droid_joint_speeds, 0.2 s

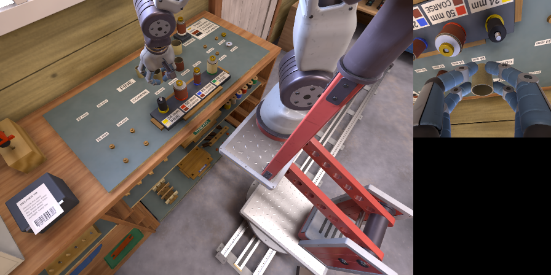R joints -32 10 133 -33 27 -16, 683 176 979, 33 -8 -94, 24 97 0, 9, tips 18 -13 145, 18 12 144, -18 23 147, -18 -23 147. Torso joints 402. Base. Camera 237 460 1444, 31 -38 -87, -77 -64 1

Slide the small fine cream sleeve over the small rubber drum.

[-0.49, -0.15, 0.22, -0.30, -0.02, 0.67, 1.00, 0.000, 0.026, -0.012, 0.000, -0.042, -0.022, 0.000, -0.045, -0.020, 0.000, 0.045, -0.020, 0.000, 0.000, 0.000, 0.00]
